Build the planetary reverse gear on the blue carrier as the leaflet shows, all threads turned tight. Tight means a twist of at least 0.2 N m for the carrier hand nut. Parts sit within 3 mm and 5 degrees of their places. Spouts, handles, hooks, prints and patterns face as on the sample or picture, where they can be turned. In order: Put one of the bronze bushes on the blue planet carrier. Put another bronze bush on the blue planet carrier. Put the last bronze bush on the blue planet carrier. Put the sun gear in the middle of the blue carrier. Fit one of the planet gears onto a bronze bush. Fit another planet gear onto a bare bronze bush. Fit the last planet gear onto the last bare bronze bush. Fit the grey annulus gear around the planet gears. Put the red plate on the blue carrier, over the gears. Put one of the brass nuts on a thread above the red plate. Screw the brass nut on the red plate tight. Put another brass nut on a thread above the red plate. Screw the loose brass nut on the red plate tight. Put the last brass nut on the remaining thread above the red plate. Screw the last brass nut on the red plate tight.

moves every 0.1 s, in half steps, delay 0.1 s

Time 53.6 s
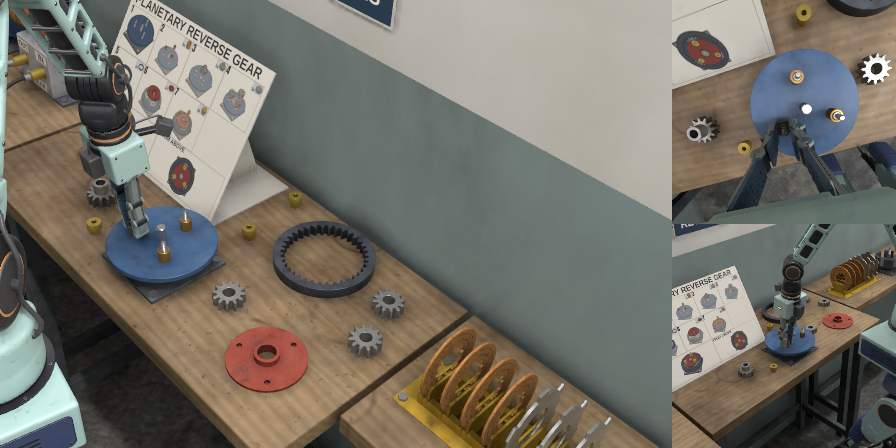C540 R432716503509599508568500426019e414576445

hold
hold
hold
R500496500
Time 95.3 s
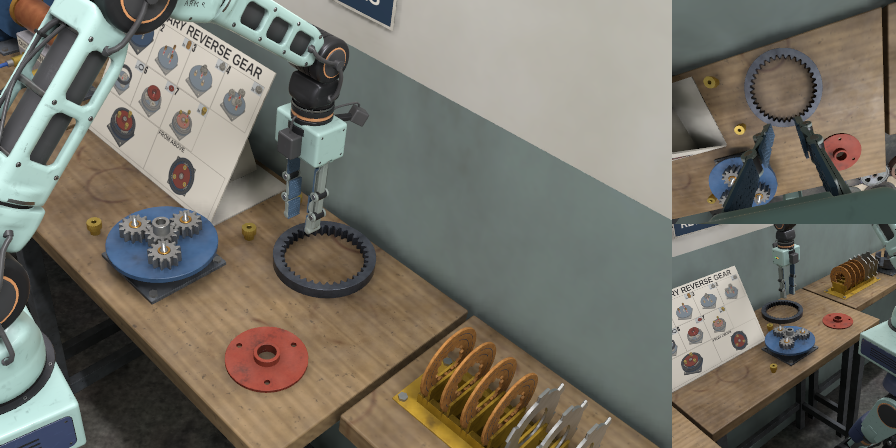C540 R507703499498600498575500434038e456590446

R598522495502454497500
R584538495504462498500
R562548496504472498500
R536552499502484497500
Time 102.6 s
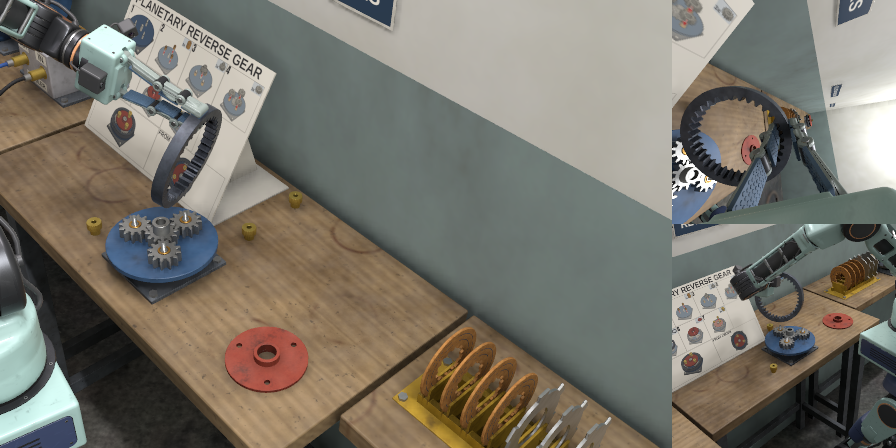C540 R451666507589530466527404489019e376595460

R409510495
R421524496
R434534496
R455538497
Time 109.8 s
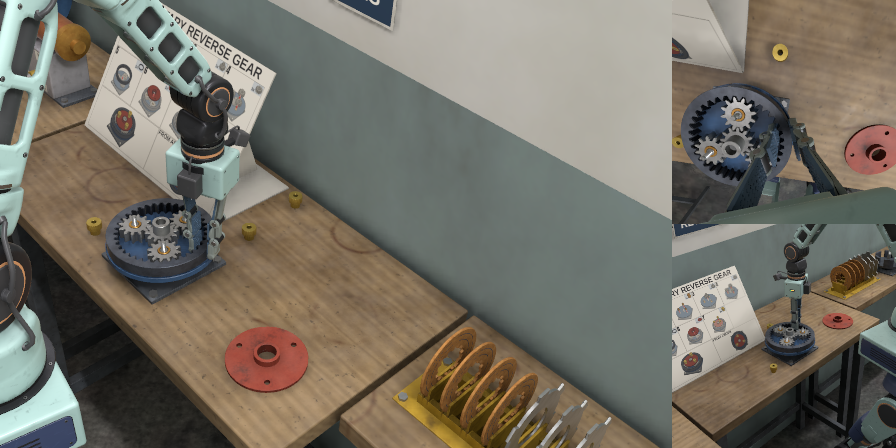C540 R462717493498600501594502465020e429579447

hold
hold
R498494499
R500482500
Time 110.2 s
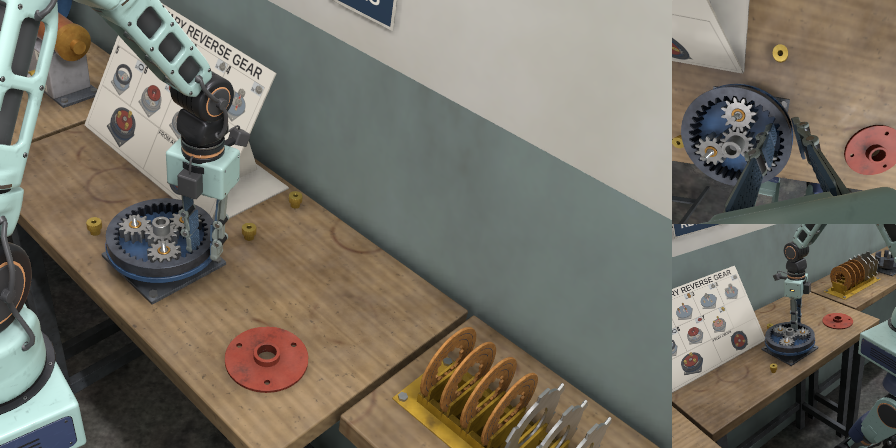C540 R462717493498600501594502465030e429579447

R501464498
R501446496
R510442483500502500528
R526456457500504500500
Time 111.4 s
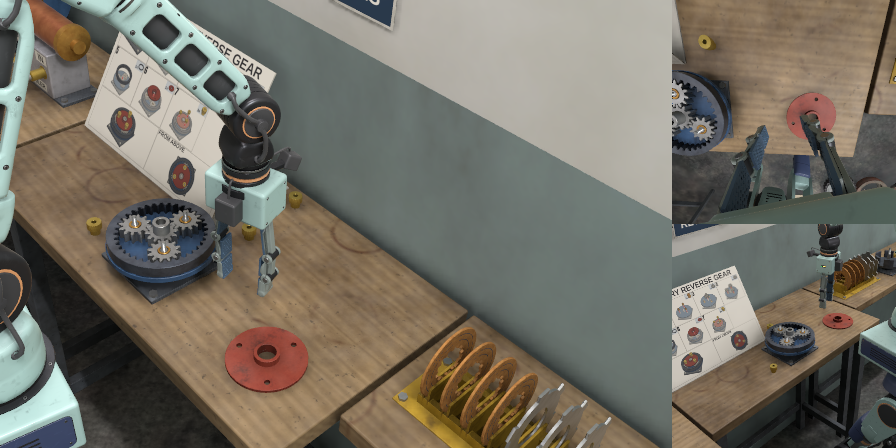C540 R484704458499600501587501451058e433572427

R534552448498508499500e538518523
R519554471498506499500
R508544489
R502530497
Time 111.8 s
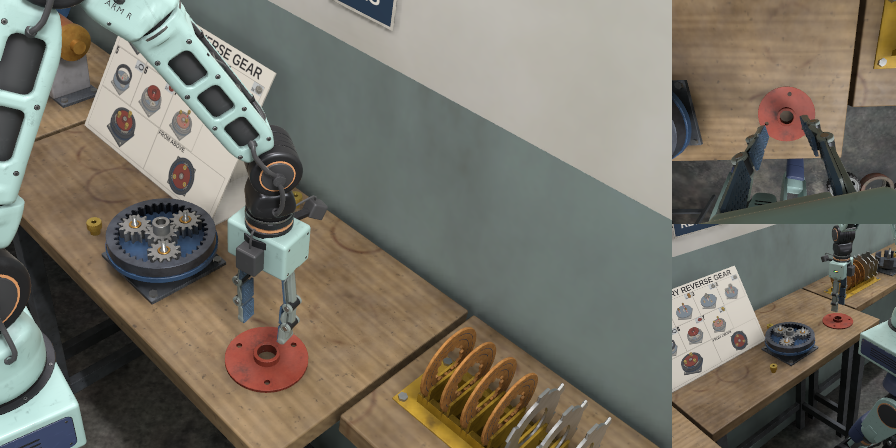C540 R490715448499600500584501446058e441576432

R500516500
R500506500
hold
hold
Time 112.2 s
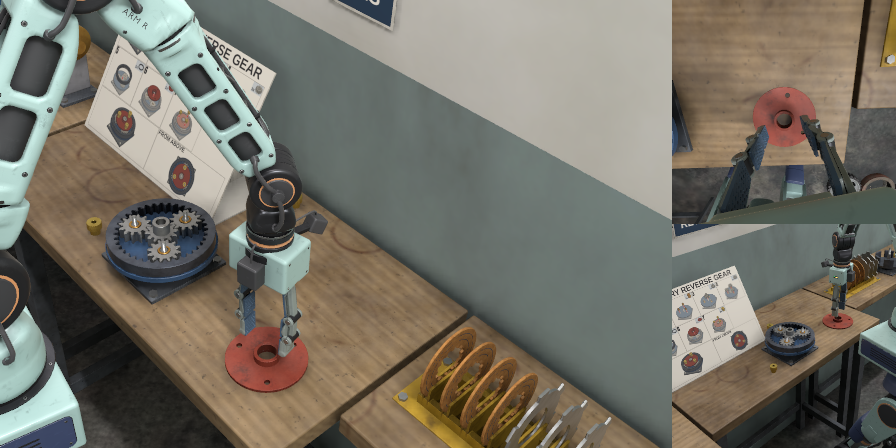C540 R491718448500600500584500446058e443577433

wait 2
R499500502
hold
R500502503
hold
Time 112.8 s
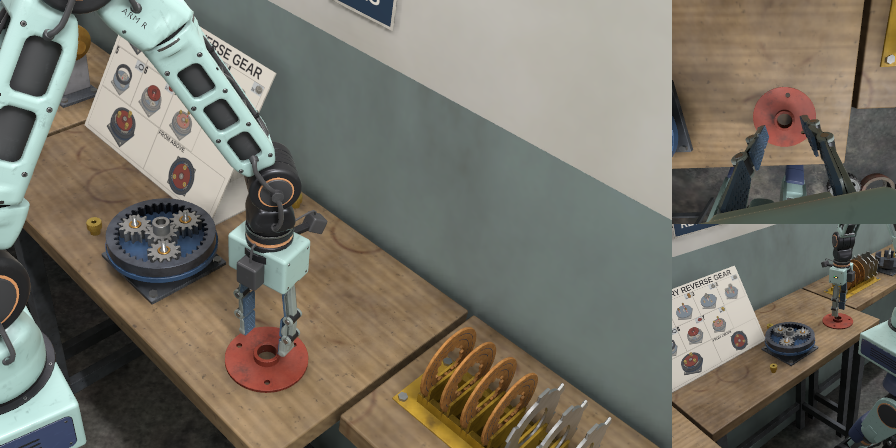C540 R491719448500600500584500446058e443577433

hold
hold
R500508500
R500516500
R501526498
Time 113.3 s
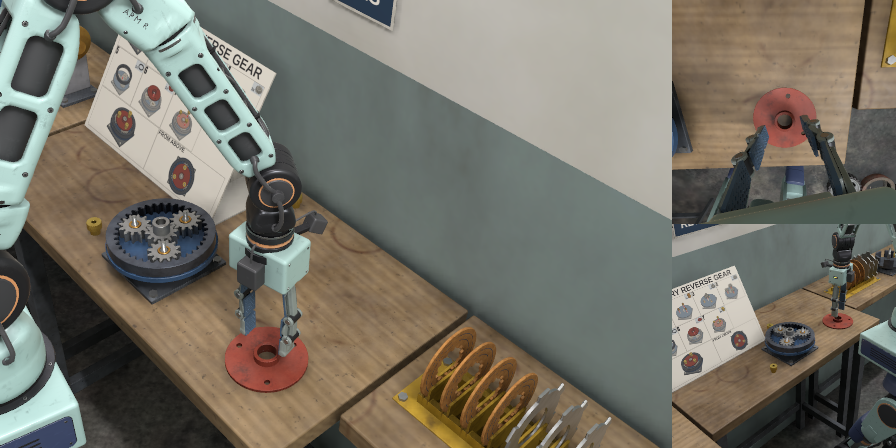C540 R491720448500600500584500446058e444578434

R501532498
R500530500
R500522500
R500514500
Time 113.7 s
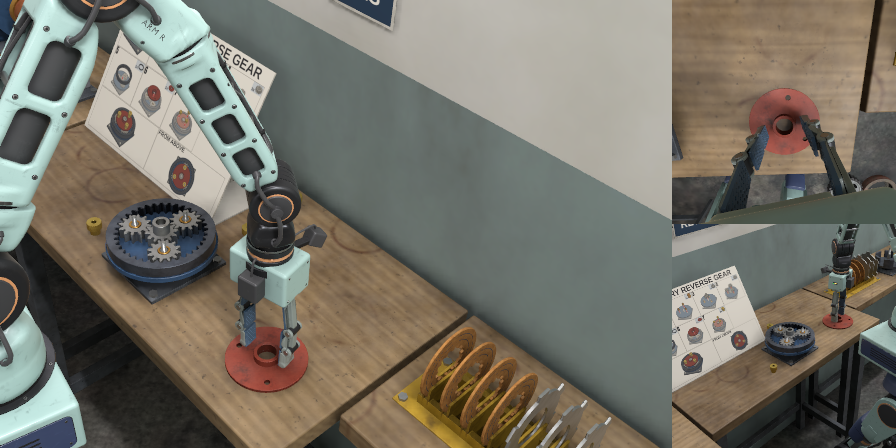C540 R491726448500600500584500446058e448581436

R500508500
R500504500
hold
hold
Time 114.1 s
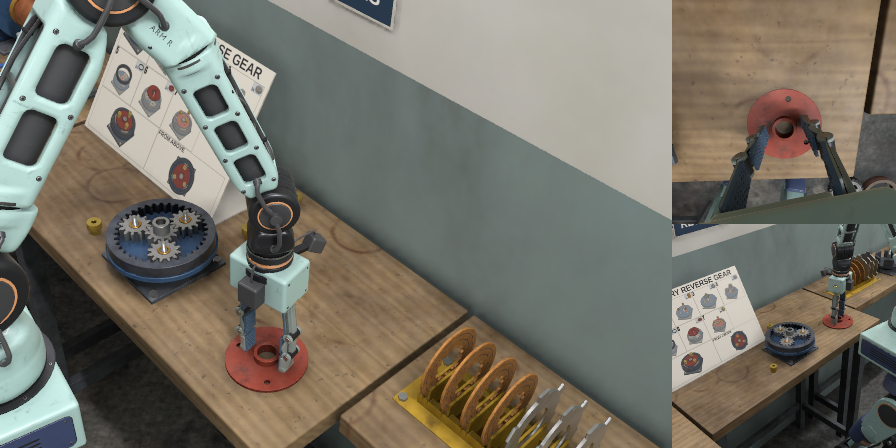C540 R491728448500600500584500446058e449581436

R500500500500500500471
hold
hold
hold
R500500500500500500500
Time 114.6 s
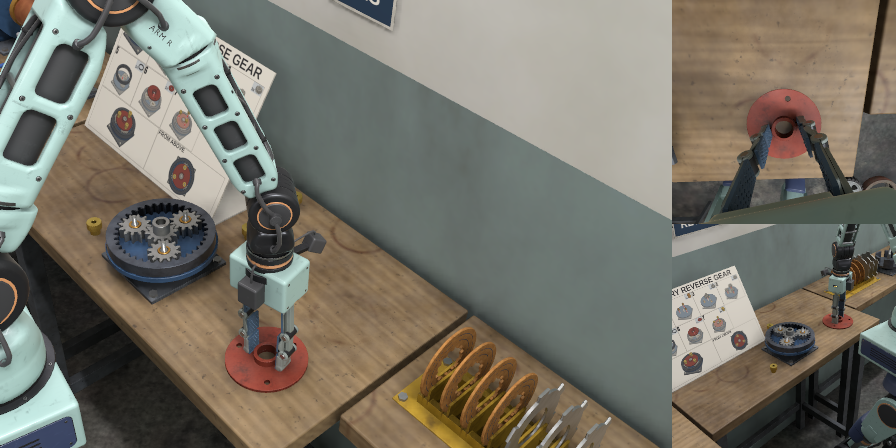C540 R491728448500600500584500446039e449581436

hold
hold
R500490500
R499474502
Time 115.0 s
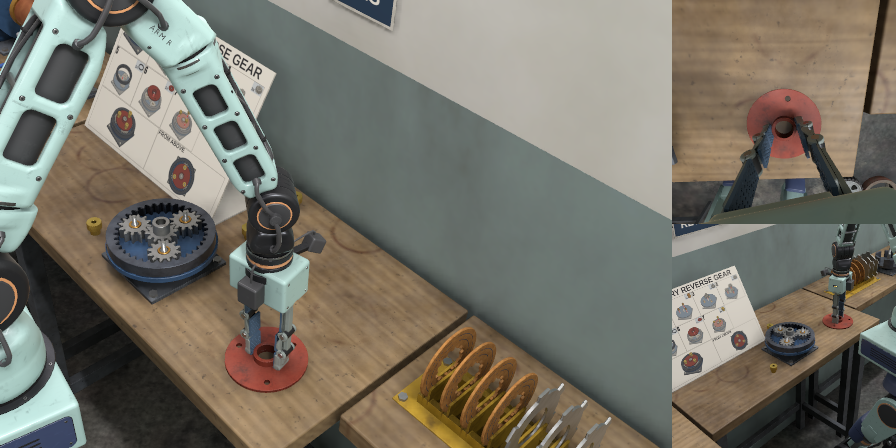C540 R491728448500600500584500446039e449581436

R499446502
R496420505
R483408520500498500500
R467412538500494500500
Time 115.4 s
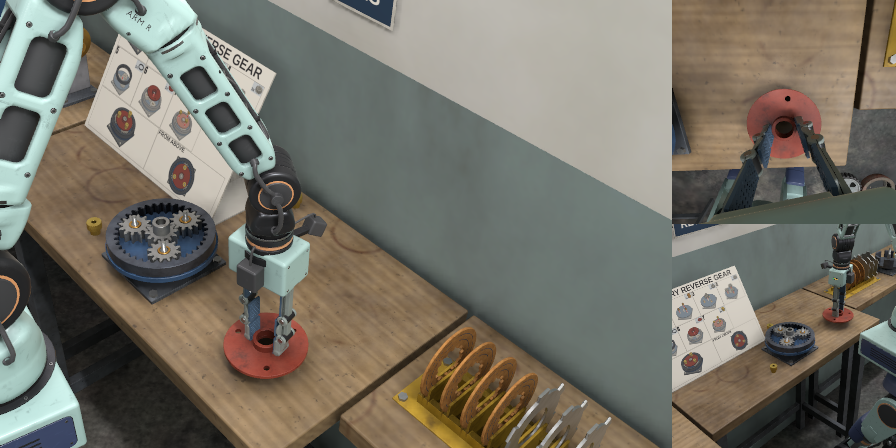C540 R490715449500600500584500446039e438574430

R447432558500492500500
R435456571500492500500
R426478580500492500500
R425492581500494500500
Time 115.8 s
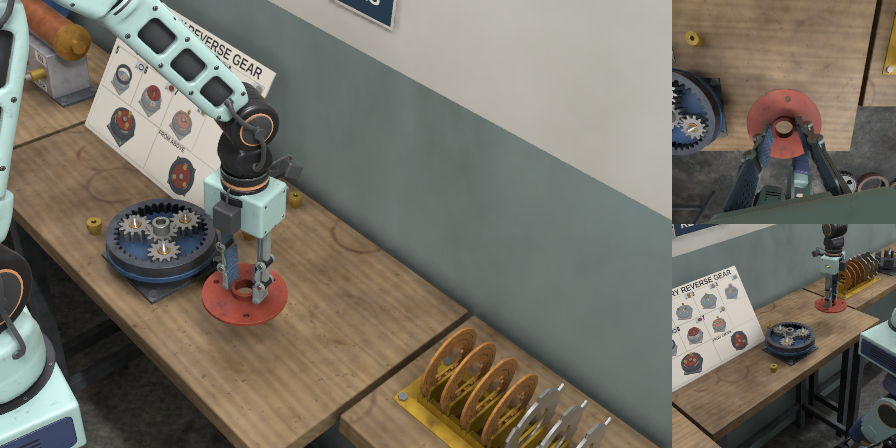C540 R478702462501600500587499451039e427570426

R425496581502494501500
R424496583502492501500
R425498581502492501500
R428498581502492501500
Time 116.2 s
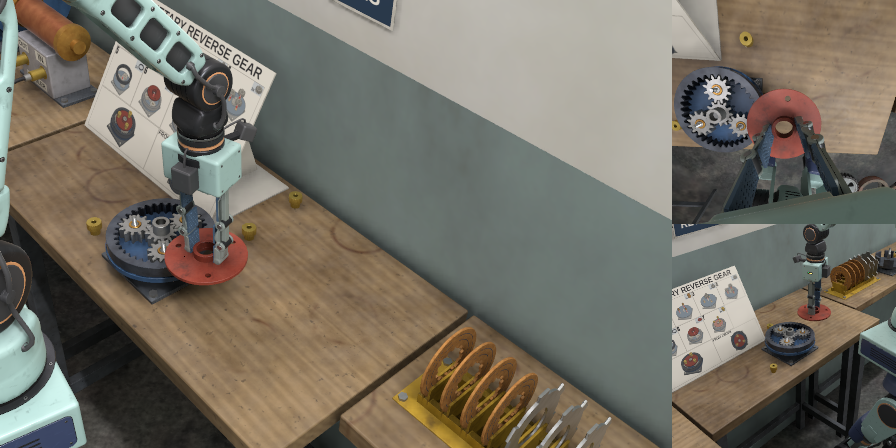C540 R461702480501600499590499456039e422571431

R434496573502494501500e478508533
R442496564502494501500e479508532
R452500552e485510527
R464504538e492510521
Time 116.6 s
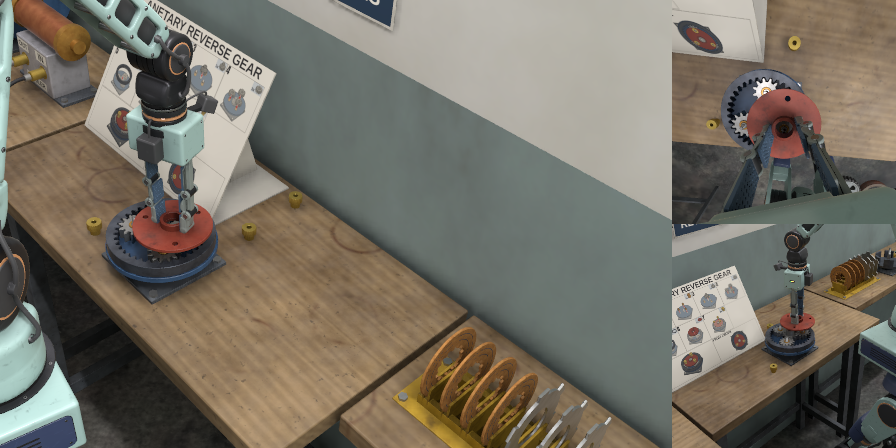C540 R447702496500600500592500460039e418573438

R479506522
R494508508
R500506500
hold
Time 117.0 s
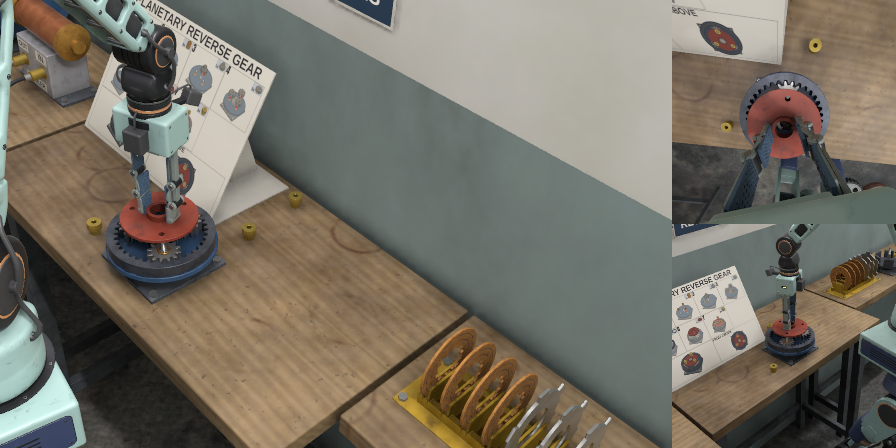C540 R443705500500600500592500460039e418574441

R500496500
hold
hold
R501500498
R503502500
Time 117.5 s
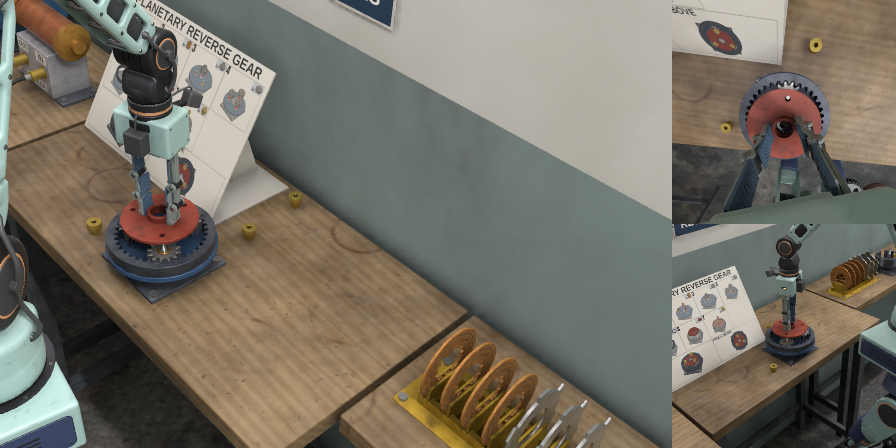C540 R443705500500600500592500460039e418574441

R502504501
R502504501
R500504500
R500502500
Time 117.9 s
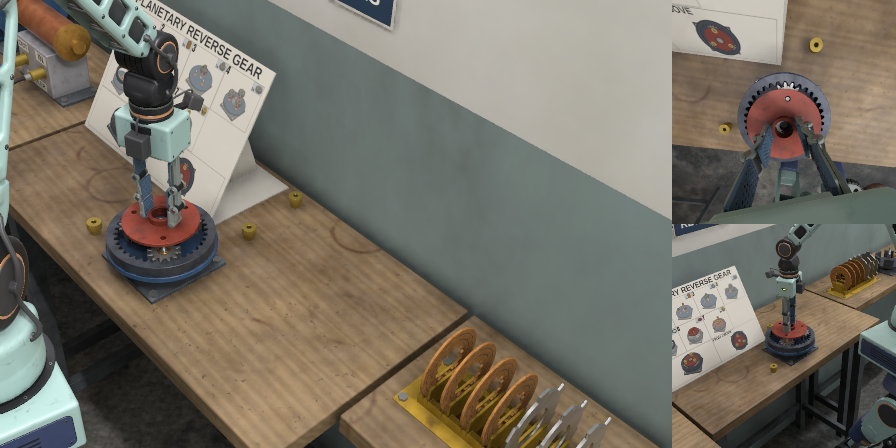C540 R443706500500600500592500460039e418575443

R500502500
R500504500
R500506500
R500506500
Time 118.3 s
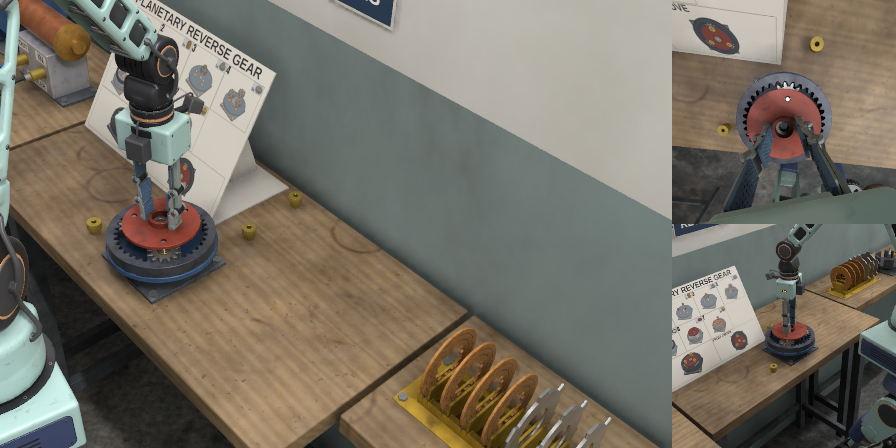C540 R443708500500600500592500460039e419576444

R500504500
R500504500
R500504500
R500506500
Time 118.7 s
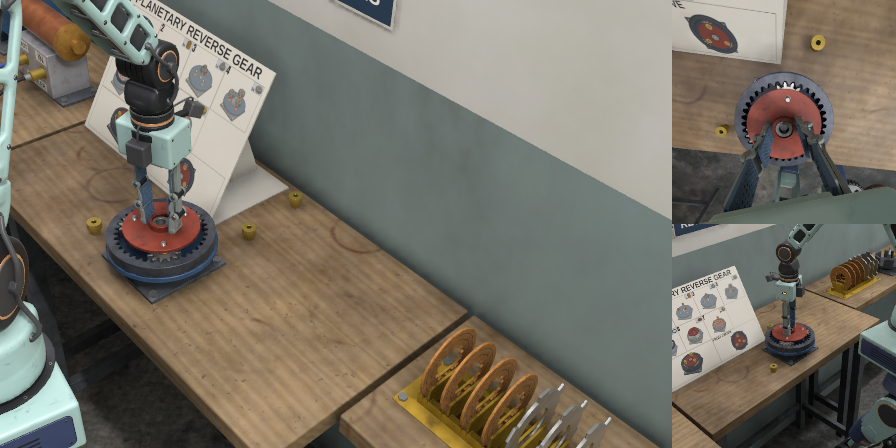C540 R443710500500600500592500460039e419576445

R500504500
R500502500
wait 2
R500496500
hold
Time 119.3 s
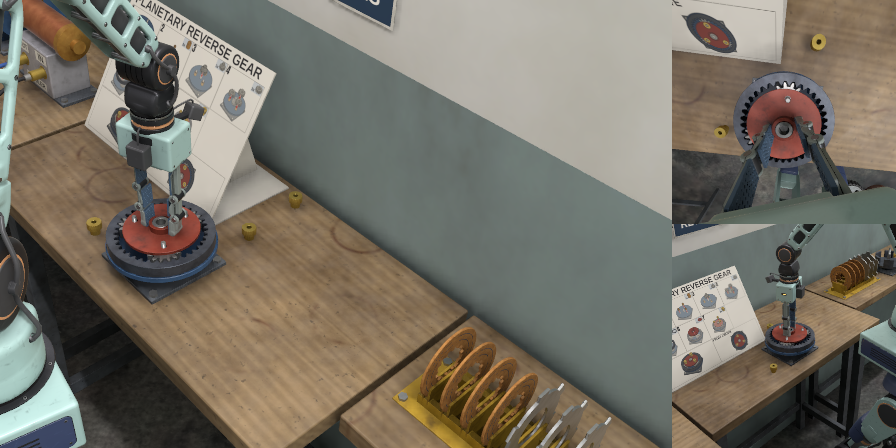C540 R443711500500600500592500460039e419576445

hold
hold
R500500500500500500513
hold
hold
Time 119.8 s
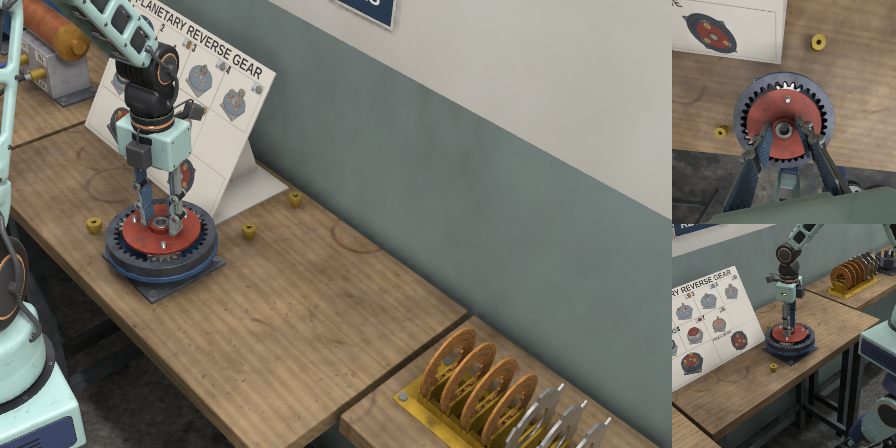C540 R443710500500600500592500460049e419576445

hold
R500498500
R500488500
R506478502500500500492
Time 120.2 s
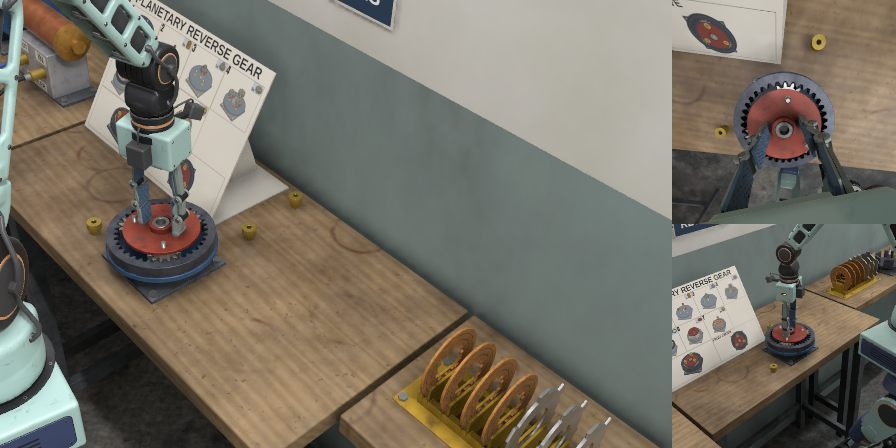C540 R443709500500600500592500460052e419576444

R522466511500502500500
R545466523500506500500
R570478537500512500500
R588494545500516500500
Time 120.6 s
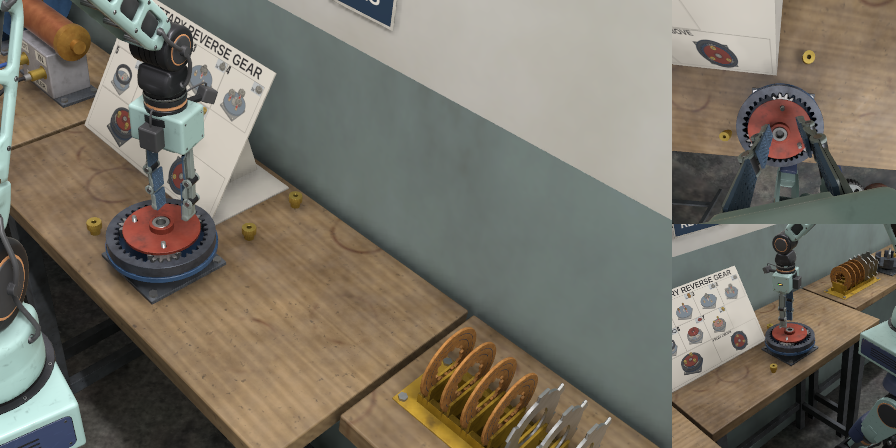C540 R453703505500600500590500456044e421577445

R595506550500516500500
R589516548500514500500
R578530543501514498500
R564544535501514498500
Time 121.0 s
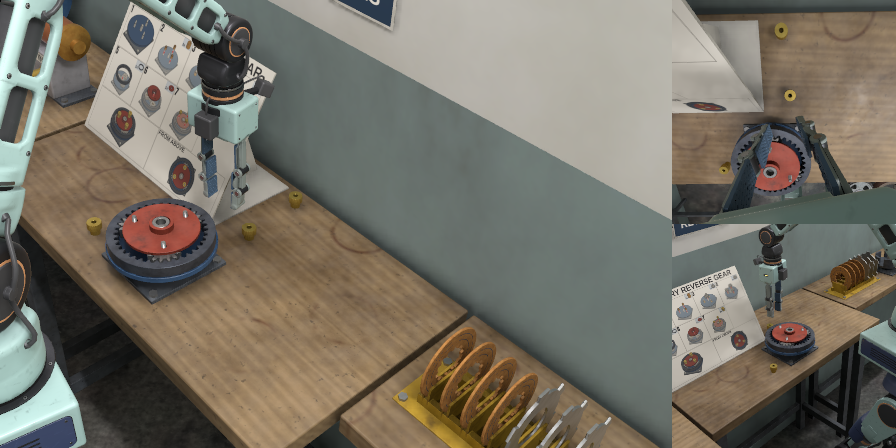C540 R472706515499600500584500446044e431586457

R539550521501510498500
R518546509
R505534504
R500520500
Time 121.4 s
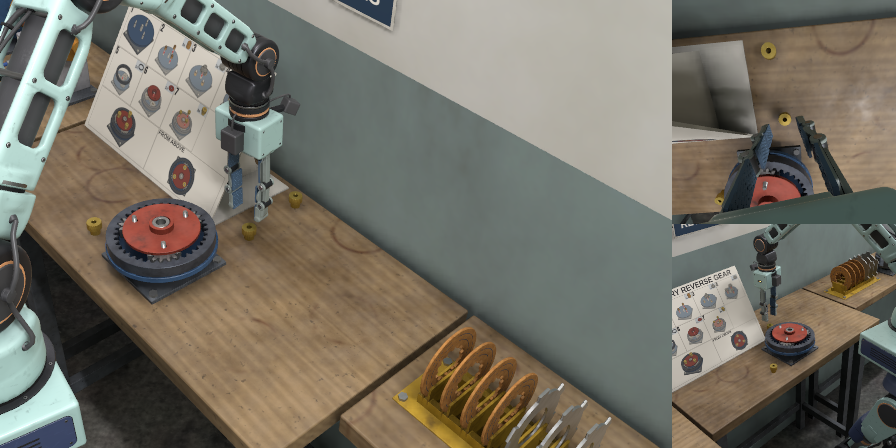C540 R477716518500600500581500442044e436593463

R500508500
hold
hold
R500512500
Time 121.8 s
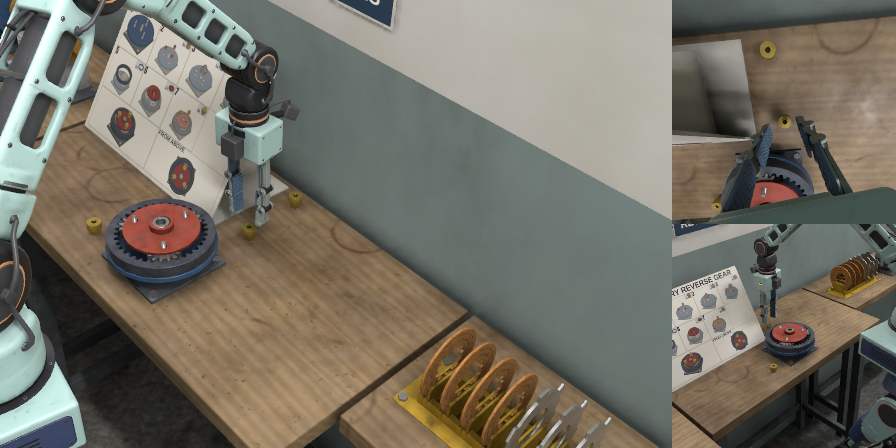C540 R478717518500600500582500442044e436593463

R500526500
R500536500
R500532500
R501526498
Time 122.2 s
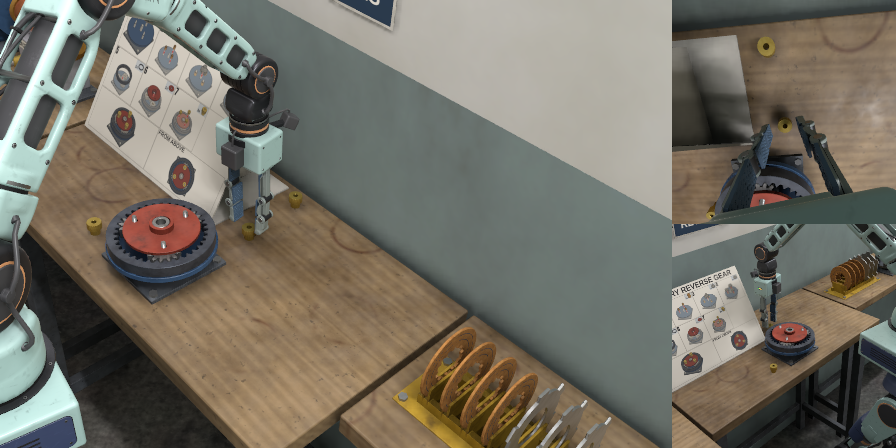C540 R477724518500600500582500442044e437596465

R500516500500500500471
hold
hold
hold
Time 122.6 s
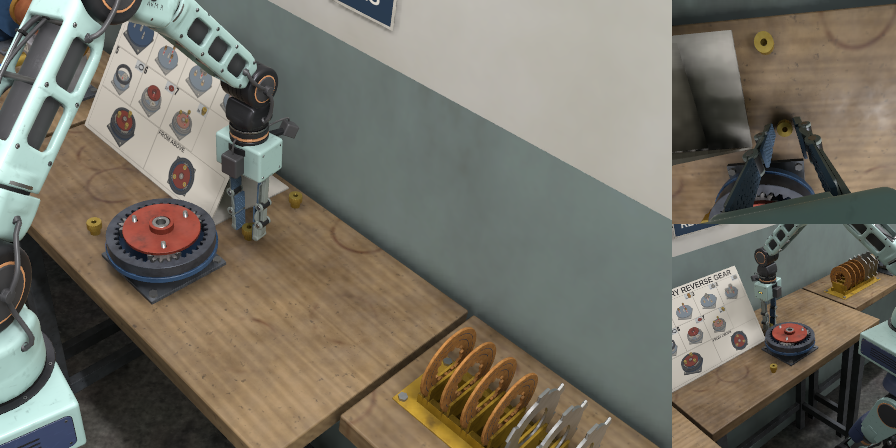C540 R477726518500600500582500442025e438597466

hold
hold
R500498500
R500490500
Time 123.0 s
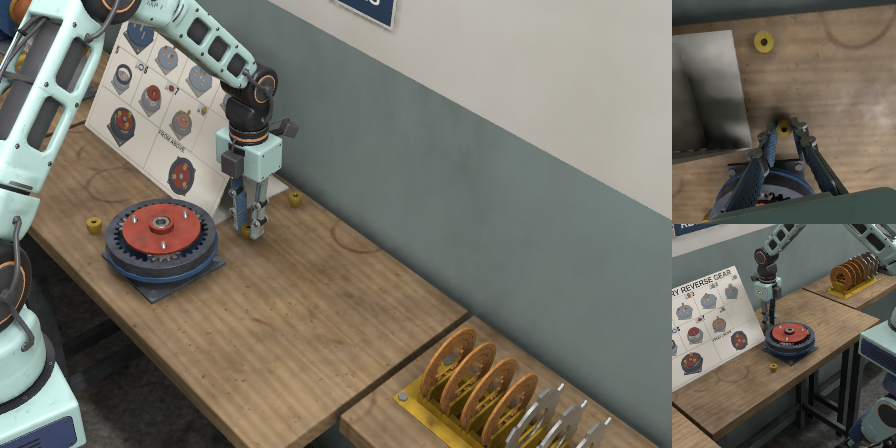C540 R477726518500600500582500442025e438597466

R500478500
R500456500500494500500
R500440500500480500500e485472477
R497442498500446500500
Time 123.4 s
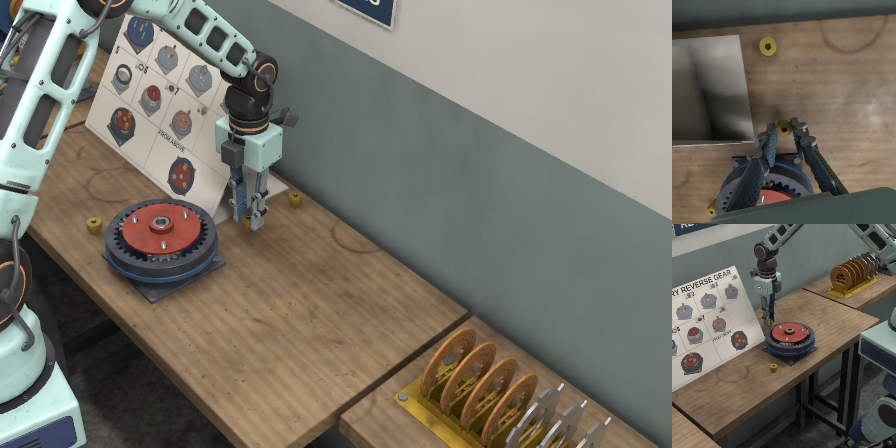C540 R477717518500600500585500448025e436593463

R492454497500412500500
R491464496500396500500
R486468495500392500500
R482472494499392502500
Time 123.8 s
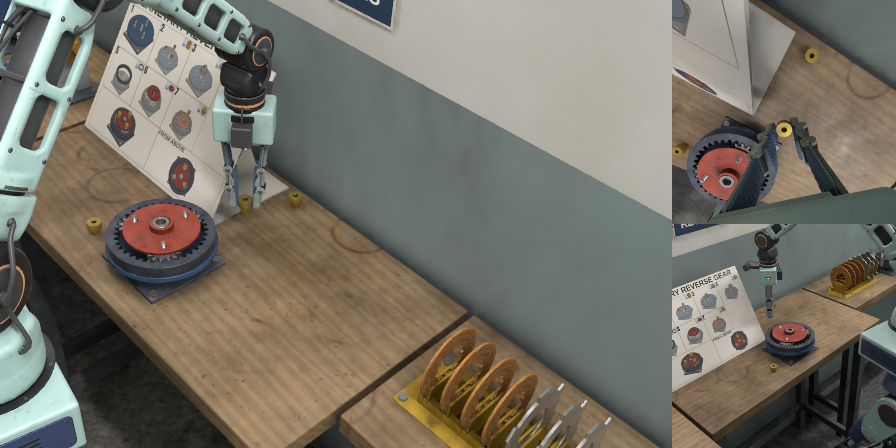C540 R475708517500600501598500519025e438587455

R479474492499392502500
R477478491500392500500
R473480490500392500500
R471484489500392500500e502486477
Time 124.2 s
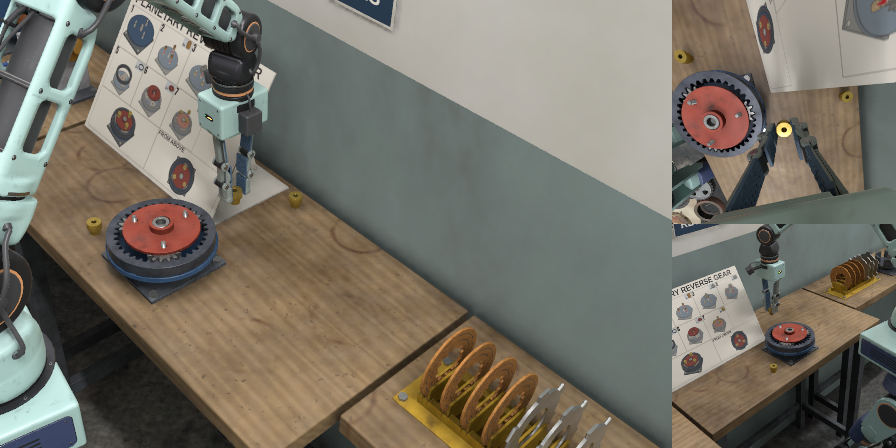C540 R470703515500600500554500584025e441584448

R471486489499392502500
R470490490499392502500
R468492489500392500500
R467494488500390500500
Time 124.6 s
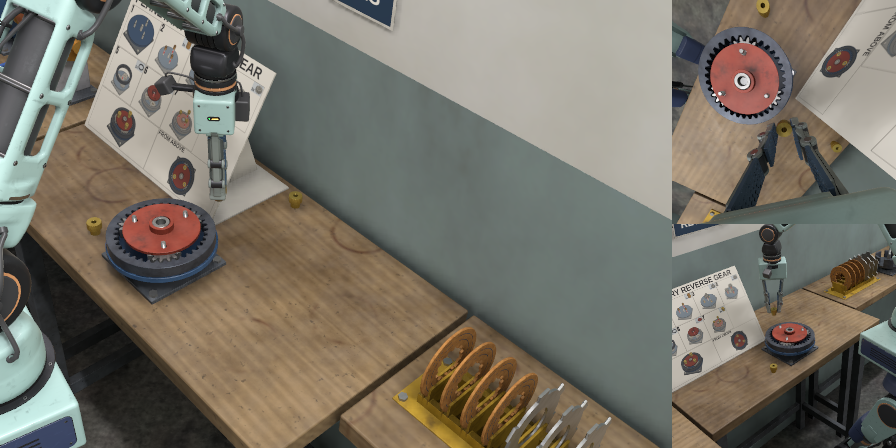C540 R463701513500600500475500597025e442581443

R468494486500392500500
R470498487499392502500
R468502489499394502500
R467506488499410502500
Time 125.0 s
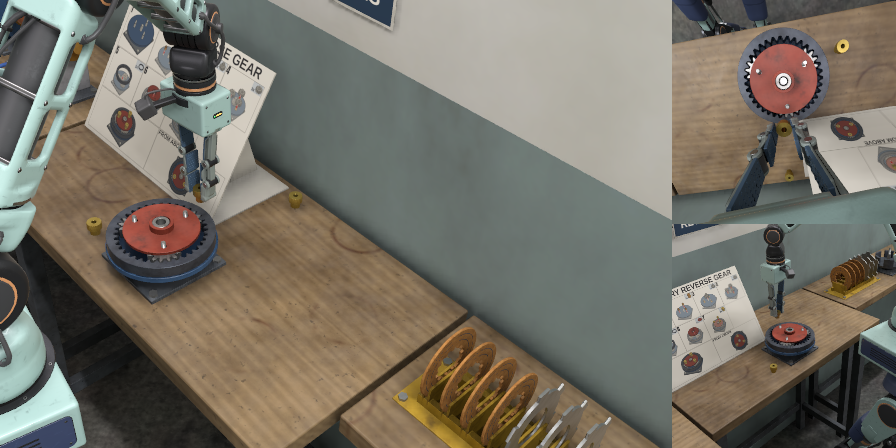C540 R456700510500600500412500548025e444580439

R467510488502432501500e518500486
R479514492502462501500e522504491
R492514497e517508500
R497508500499498502500e510506503
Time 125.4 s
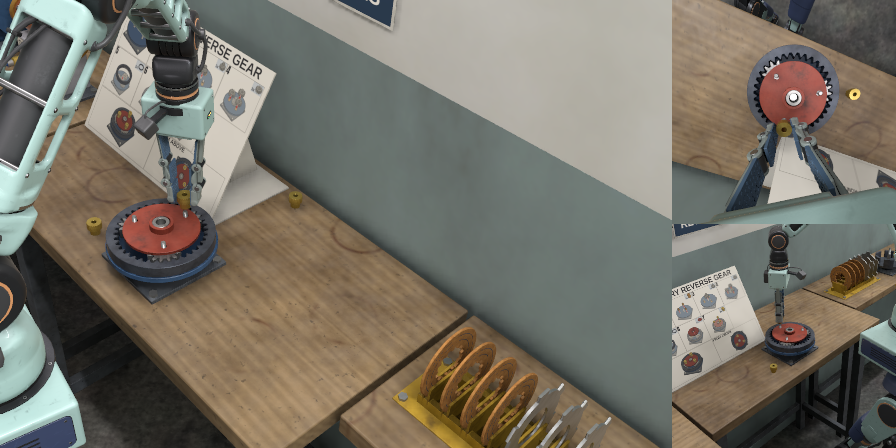C540 R452703508500600500401500516025e447580437

R500502500e504502501
hold
hold
hold
R500502500
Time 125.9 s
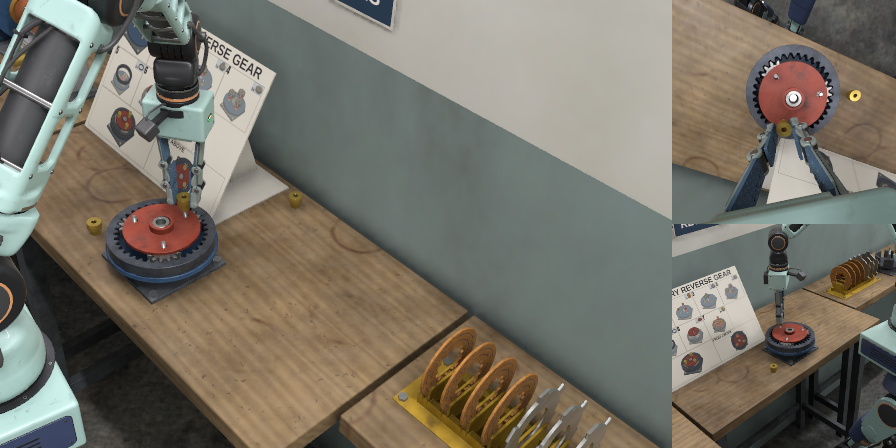C540 R452703508500600500401500516025e448581437

R501504498e508504499
R501506498e514508498
R500506500e514508498
R500506500e513506500
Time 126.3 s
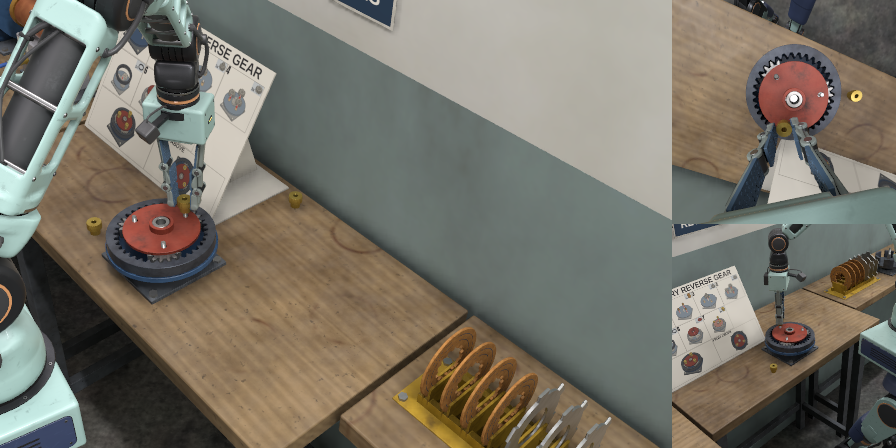C540 R452705508500600500401500516025e450582437

R500506500e513506500
R500506500e513506500
R500506500e514508498
R500504500e514508498
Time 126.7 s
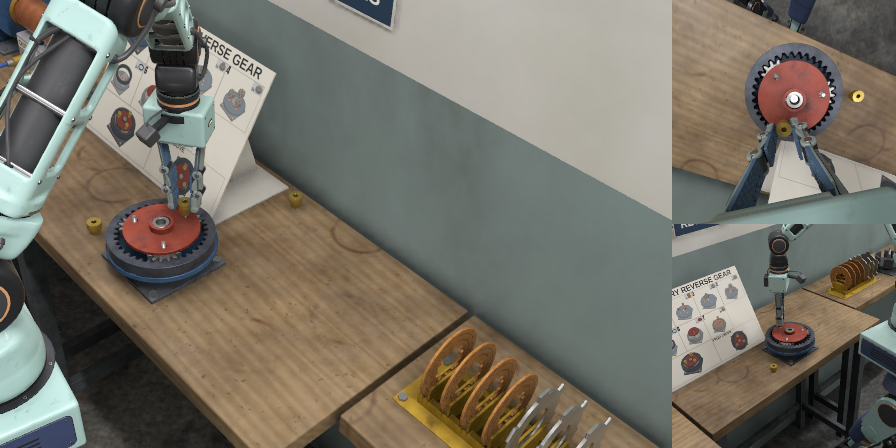C540 R452706508500600500401500516025e453583437

R502506501e513506500
Re507504500
hold
R502500501
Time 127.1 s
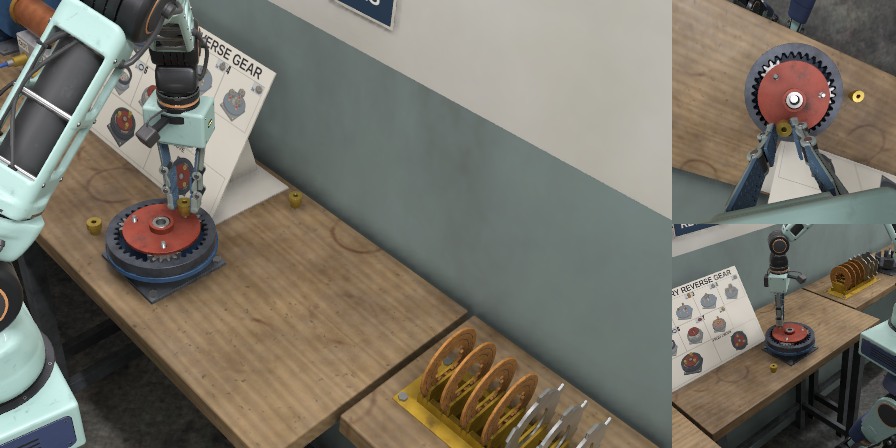C540 R452706508500600500401500516025e455584437

hold
hold
hold
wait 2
R500500500501550498500
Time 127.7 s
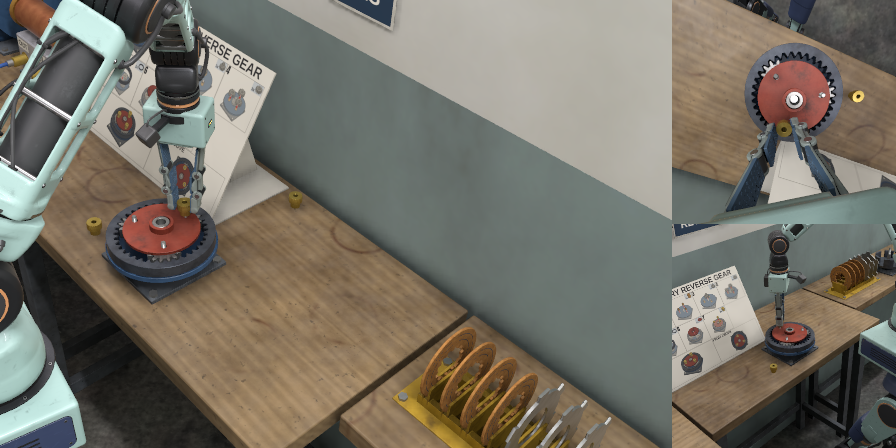C540 R452706508500600500401500516025e455584437

R500500500501600498500
R500500500500618500500
R500500500500618500500
R500500500498618499500
